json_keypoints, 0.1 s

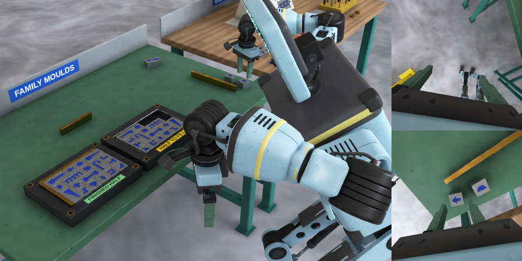R 153 -637 69, 1 -1 -100, 48 -88 1, 48. L 443 316 275, 0 0 -100, 0 -100 0, 110. Base. Camera 552 1071 997, -9 -81 -57, -99 12 0
{"right": {"points": [152.0, -636.0, 188.7, 136.4, -607.0, 68.5, 168.8, -666.2, 69.0]}, "left": {"points": [442.8, 315.7, 395.0, 443.3, 250.7, 275.0, 443.0, 380.7, 275.1]}, "base": [0.0, 0.0, 0.000]}

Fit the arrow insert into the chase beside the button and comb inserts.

{"right": {"points": [152.3, -637.1, 181.7, 136.7, -607.0, 61.7, 168.6, -666.5, 61.7]}, "left": {"points": [442.8, 315.6, 395.1, 443.3, 250.6, 275.1, 443.0, 380.6, 275.1]}}
